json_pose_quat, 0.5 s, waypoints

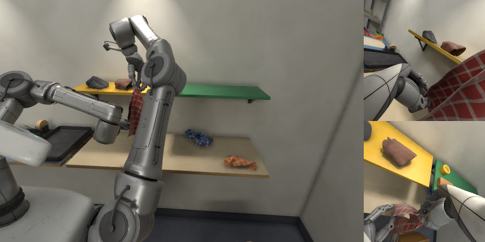R 602 -129 402, -39 -4 -92, 85 -41 -34, 0, tips 18 45 133, 25 58 136, 7 60 135, -11 53 131. L 599 -75 228, 78 -47 -42, -51 -86 0, 13, tips 16 -35 134, 25 -64 136, 6 -65 135, -11 -63 132. Base. Camera -193 -364 622, 91 4 -42, 5 -100 2
{"right": {"position": [0.602, -0.129, 0.402], "rotation": [0.091, -0.820, -0.536, 0.178], "gripper": 0.000, "thumb": [0.018, 0.045, 0.133], "index": [0.025, 0.058, 0.136], "middle": [0.007, 0.060, 0.135], "ring": [-0.011, 0.053, 0.131]}, "left": {"position": [0.599, -0.075, 0.228], "rotation": [0.144, 0.814, -0.224, 0.517], "gripper": 0.013, "thumb": [0.016, -0.035, 0.134], "index": [0.025, -0.064, 0.136], "middle": [0.006, -0.065, 0.135], "ring": [-0.011, -0.063, 0.132]}, "base": [0.000, 0.000, 0.000]}

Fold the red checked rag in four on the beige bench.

{"right": {"thumb": [0.019, 0.058, 0.129], "index": [0.023, 0.048, 0.132], "middle": [0.006, 0.055, 0.133]}, "left": {"gripper": 0.000, "thumb": [0.018, -0.043, 0.134], "index": [0.025, -0.053, 0.135], "middle": [0.006, -0.055, 0.135], "ring": [-0.011, -0.053, 0.132]}}
